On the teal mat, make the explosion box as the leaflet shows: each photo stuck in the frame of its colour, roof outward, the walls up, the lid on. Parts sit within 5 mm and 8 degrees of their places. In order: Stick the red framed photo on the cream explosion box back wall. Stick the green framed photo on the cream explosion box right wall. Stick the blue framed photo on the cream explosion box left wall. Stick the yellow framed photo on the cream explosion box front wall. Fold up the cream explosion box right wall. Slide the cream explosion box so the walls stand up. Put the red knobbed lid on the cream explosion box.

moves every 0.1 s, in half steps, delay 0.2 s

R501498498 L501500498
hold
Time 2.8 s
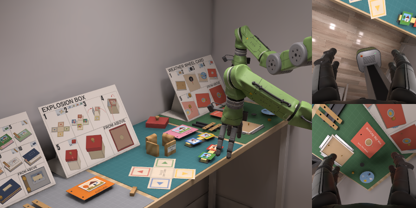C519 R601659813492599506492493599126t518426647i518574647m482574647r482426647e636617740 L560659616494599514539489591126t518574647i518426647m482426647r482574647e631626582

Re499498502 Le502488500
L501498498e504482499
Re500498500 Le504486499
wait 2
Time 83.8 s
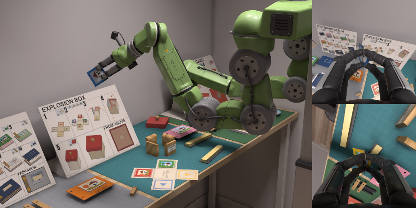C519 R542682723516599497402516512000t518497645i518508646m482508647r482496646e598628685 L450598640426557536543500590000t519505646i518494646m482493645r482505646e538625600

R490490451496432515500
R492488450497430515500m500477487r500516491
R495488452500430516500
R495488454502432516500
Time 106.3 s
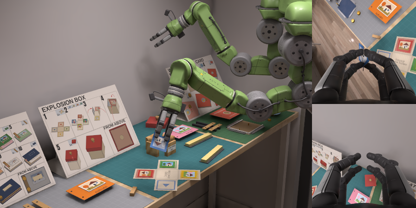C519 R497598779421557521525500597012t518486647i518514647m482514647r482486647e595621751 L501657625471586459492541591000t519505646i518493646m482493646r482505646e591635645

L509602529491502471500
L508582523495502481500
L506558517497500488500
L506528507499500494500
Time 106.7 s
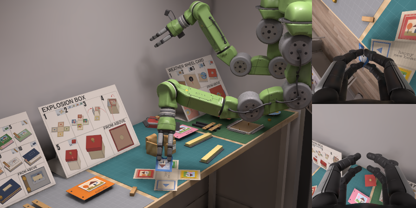C519 R497598779421557521525500597012t518486647i518514647m482514647r482486647e595621751 L503680631493587451505550587000t519505646i518493646m482493646r482505646e585636649

L504508501
hold
L502498500
L502502500504500501500
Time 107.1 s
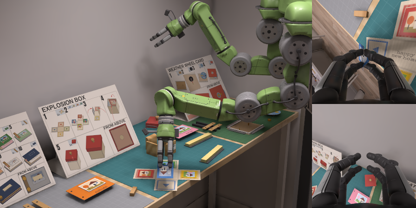C519 R498598779421557521525500597012t518486647i518514647m482514647r482486647e595621751 L504686632496586450507550586000t519505646i518493646m482493646r482505646e583637651

L501516496516500500500
L502532489529500499500
L502536491531500499500
L501532496527500500500
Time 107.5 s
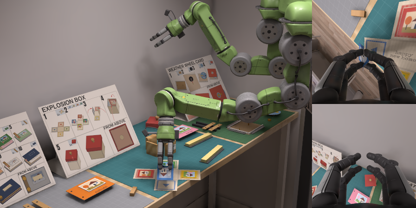C519 R498598779421557521525500597012t518486647i518514647m482514647r482486647e595621751 L504689632496590457507543590000t519505646i518493646m482493646r482505646e583637649

L502522500518500500500
L502516500
L502512500
L502508501502500500500
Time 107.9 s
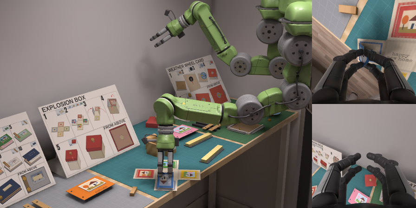C519 R498598779421557521525500597012t518486647i518514647m482514647r482486647e595621751 L504695631498596473508528596000t519505646i518493646m482493646r482505646e583638646

L503506503506500501500
L503504505508500500500
L503506505512500499500
L501508506516500500500
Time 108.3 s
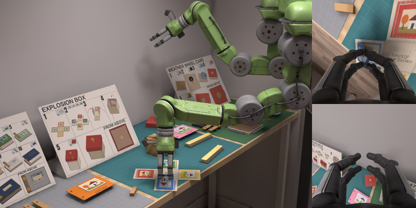C519 R498598779421557521525500597012t518486647i518514647m482514647r482486647e595621751 L504697632498597476507525597000t519505646i518493646m482493646r482505646e583638645

L501510506520500499500
L501512506520500499500
L500506502512500499500
hold
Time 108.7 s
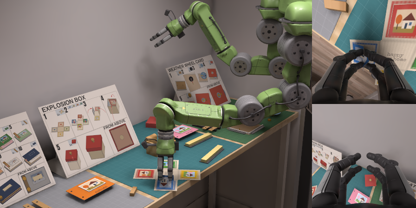C519 R498598779421557521525500597012t518486647i518514647m482514647r482486647e595621751 L504699634499599488508512599000t518505646i518493646m482493646r482505646e583638643

L502498501
hold
hold
hold
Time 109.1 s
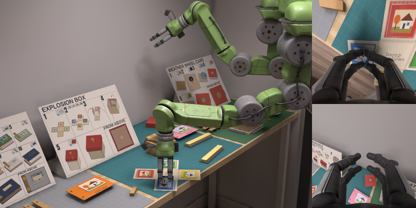C519 R497598779421557521525500597012t518486647i518514647m482514647r482486647e595621751 L504700634499600491508509599000t518505646i518493646m482493646r482505646e582638643

L504500501502500500500
L505504503508500500500
L504510501516500500500
L502514500524500498500
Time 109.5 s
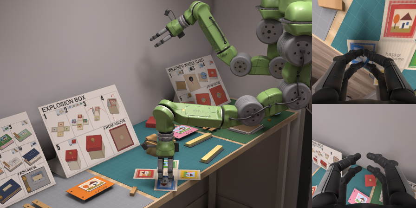C519 R498598779421557521525500597012t518486647i518514647m482514647r482486647e595621751 L505700635499600492508508599000t518505646i518493646m482493646r482505646e582638643

L501516498526500498500
L501514498518500500500
L501510498508500500500
L502506500
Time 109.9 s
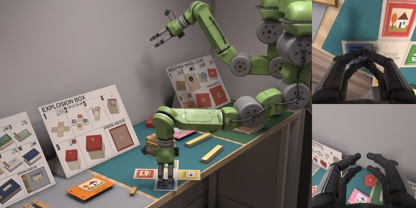C519 R498598779421557521525500597012t518486647i518514647m482514647r482486647e595620751 L505704635501600509508491599000t518505646i518493646m482493646r482505646e581638639

hold
hold
hold
Lt500505499i500497500m500497500r500503500
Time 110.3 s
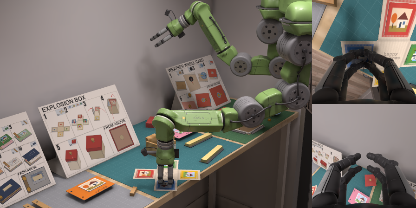C519 R498598779421557521525500597012t518486647i518514647m482514647r482486647e595621751 L505704635501599511508489599000t518505646i518493646m482493645r482505646e581638638

hold
Lt500505499r500503500
Lt500505499i500496500m500496500r500503500
Lt500505499i500495501m500495501r500504500
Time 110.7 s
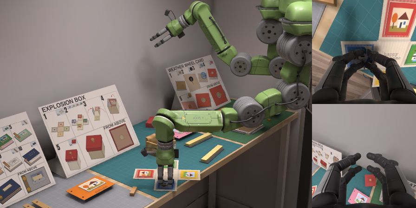C519 R498598779421557521525500597012t518486647i518514647m482514647r482486647e595621751 L505704635501599511508489599000t518509645i518493644m482493644r482507646e581638638

Lt500505499i500494502m500494502
Lt500506499i500492503m500492503r500504500
hold
hold
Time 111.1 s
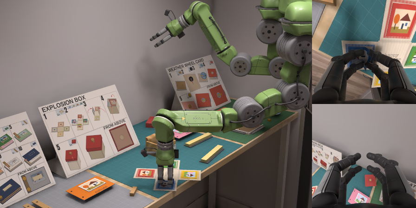C519 R498598779421557521525500597012t518486647i518514647m482514647r482486647e595621751 L505705635501599511508489599006t518515644i518493643m482493643r482510646e581638638

Lt500514504i500495503m500495503r500507502
Lt500515504i500493503m500493503r500508502
Lt500515503i500492503m500492503r500508502
Lt500512501r500508502
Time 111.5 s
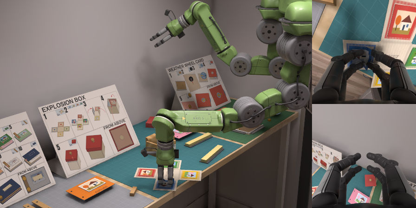C519 R498598779421557521525500597012t518486647i518514647m482514647r482486647e595620751 L505704635501599510508490599015t518524646i518492644m482492644r482514646e581638638

L502502501502500501500t500505500i500492503m500492503
L503500503504500501500t500497499r500506501
L503500503506500499500
L503500503506500499500t500494499i500499502m500498502r500504499
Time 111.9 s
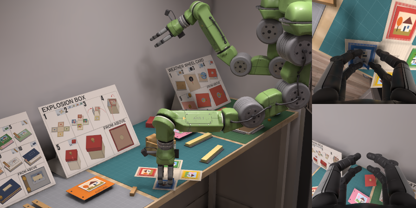C519 R498598779421557521525500597012t518486647i518514647m482514647r482486647e595621751 L505704635500599511508489599030t518536648i518490644m482490644r482518648e581638638

L503502503506500499500i500501501r500503499
L503502503508500500500i500502501r500504500
L503502505508500500500m500500501r500506500
L502502510508500498500i500501500r500506500
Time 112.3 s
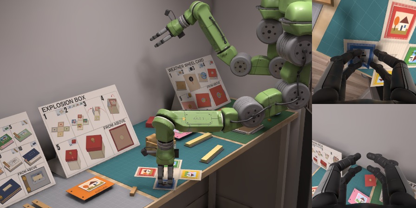C519 R498598779421557521525500597012t518486647i518514647m482514647r482486647e595620751 L505704636501599515508485598025t518530647i518489646m482488646r482523647e581637638

L503502512506500499500m500500501r500506500
L503502512504500501500
L503502514504500501500i500498500m500499500
L505500513502500500500
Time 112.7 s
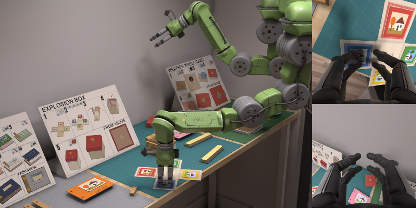C519 R498598779421557521525500597012t518486647i518514647m482514647r482486647e595621751 L505704638501598520508480598023t518529647i518490646m482489646r482530648e580637637

L504494509494498499500i500499500m500497499
L503484503486498501500i500499500m500497500
L501476494480500503500t500501500i500499500m500498500
L501476485476500502500t500502500m500500501r500501499
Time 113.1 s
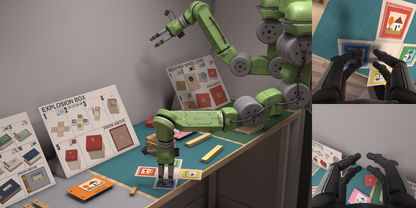C519 R497598779421557521525500597012t518486647i518514647m482514647r482486647e595621751 L505703640501598518508482598024t518529647i518489646m482488645r482531648e581637638

L501484487482500500500t500503500i500499501
L501494494r500501499
hold
Le500518500
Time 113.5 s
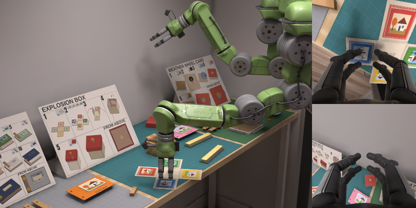C519 R498598779421557521525500597012t518486647i518514647m482514647r482486647e595620751 L505699637500600504508496600028t518532647i518488646m482487646r482532647e582636641

hold
hold
L497504503496510501500t500498500i500499500m500499501r500498500
L493508504492516502500t500492500r500493500
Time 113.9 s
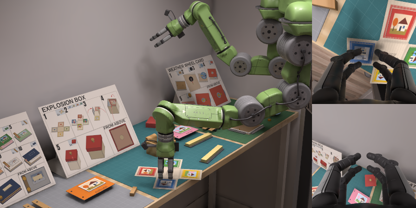C519 R497598779421557521525500597012t518486647i518514647m482514647r482486647e595621751 L505699637500600504508496600029t518532647i518487647m482487646r482532647e582637641

L491508496494512501500t500488500m500499500r500488500
L493508487t500488500r500488500
L494506483t500489500r500488500
L496506484t500497499i500505498m500505498r500496498
